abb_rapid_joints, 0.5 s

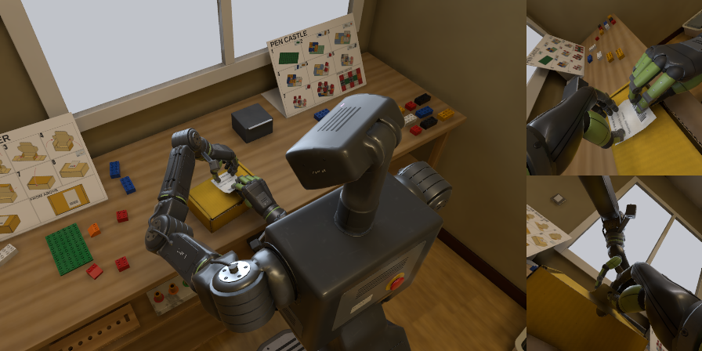R joints 6 15 -49 99 -94 -41 99, 499 -21 97, 91 10 -41, 40 12 91, 0, tips 16 45 123, 21 54 125, 3 53 125, -12 47 119, -27 52 109. L joints 61 9 -54 60 76 -73 -47, 561 -16 100, 0 1 -100, -12 99 1, 36, tips 15 -21 124, 21 -72 125, 4 -72 125, -13 -73 122, -28 -75 109. Torso joints 407. Base. Camera -266 377 1082, 57 -37 -73, -55 -84 0
T_ROB_R: MoveAbsJ [6.1,15.2,-48.8,98.5,-93.7,-41.2,99.1], vmax, fine, tool0;
T_ROB_R: g_MoveTo 0.0;
T_ROB_R: Set_thumb [15.7,44.7,122.9];
T_ROB_R: Set_index [21.0,53.9,124.9];
T_ROB_R: Set_middle [2.6,53.1,124.6];
T_ROB_R: Set_ring [-11.6,46.8,118.9];
T_ROB_R: Set_little [-27.1,52.0,109.3];
T_ROB_L: MoveAbsJ [61.2,9.4,-53.6,60.1,75.7,-73.1,-46.9], vmax, fine, tool0;
T_ROB_L: g_MoveTo 35.5;
T_ROB_L: Set_thumb [15.2,-21.5,124.2];
T_ROB_L: Set_index [21.0,-72.0,125.4];
T_ROB_L: Set_middle [4.3,-72.1,125.1];
T_ROB_L: Set_ring [-12.6,-72.7,121.7];
T_ROB_L: Set_little [-27.6,-74.7,109.3];
Set_torso [407.2];
Set_base [0.0,0.0,0.0];

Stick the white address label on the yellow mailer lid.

T_ROB_R: MoveAbsJ [6.2,15.1,-48.8,98.4,-93.6,-41.1,99.2], vmax, fine, tool0;
T_ROB_R: Set_thumb [15.7,71.7,107.9];
T_ROB_R: Set_index [19.0,28.9,110.9];
T_ROB_R: Set_middle [4.8,40.7,117.7];
T_ROB_R: Set_ring [-11.1,46.6,119.1];
T_ROB_R: Set_little [-27.2,51.9,109.3];
T_ROB_L: MoveAbsJ [59.6,8.8,-53.8,58.3,75.2,-71.3,-48.9], vmax, fine, tool0;
T_ROB_L: g_MoveTo 35.1;
T_ROB_L: Set_thumb [15.3,-21.4,124.2];
T_ROB_L: Set_index [21.0,-72.2,125.4];
T_ROB_L: Set_ring [-12.6,-72.6,121.7];
T_ROB_L: Set_little [-27.6,-74.7,109.2];
Set_base [0.0,0.1,0.0];
